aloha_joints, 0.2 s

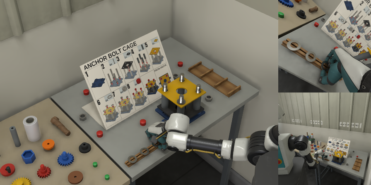R joints 14 8 71 -15 -54 40, 509 -355 7, 0 0 -100, 82 -57 0, 20, tips 16 22 107, 17 71 108, 6 43 74, -10 40 66, -22 39 60. Torso joints 456. Base. Camera 261 690 1237, 22 -72 -66, -96 -27 -2
[0.238, 0.145, 1.235, -0.266, -0.948, 0.703, 0.21, 0.016, 0.022, 0.107, 0.017, 0.071, 0.108, 0.006, 0.043, 0.074, -0.010, 0.040, 0.066, -0.022, 0.039, 0.060, 0.456, 0.000, 0.000, 0.000]

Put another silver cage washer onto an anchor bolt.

[0.238, 0.145, 1.235, -0.266, -0.948, 0.703, 0.21, 0.016, 0.022, 0.106, 0.017, 0.069, 0.106, 0.006, 0.043, 0.073, -0.010, 0.040, 0.064, -0.021, 0.039, 0.058, 0.456, 0.000, 0.000, 0.000]
